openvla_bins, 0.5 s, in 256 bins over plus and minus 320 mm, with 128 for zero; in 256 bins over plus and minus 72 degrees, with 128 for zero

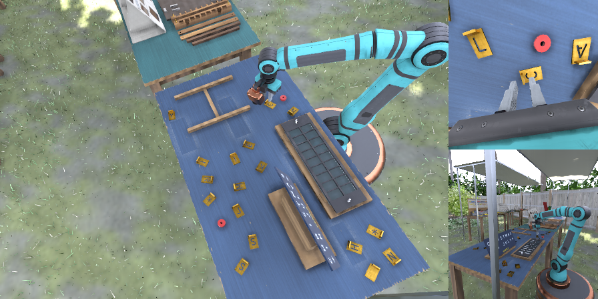R 204 -249 1292, 10 49 87, 76 52 -38, 24. Base. Camera 1918, -10 -48 -87

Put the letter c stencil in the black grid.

129 131 134 128 128 128 56 128 128 128
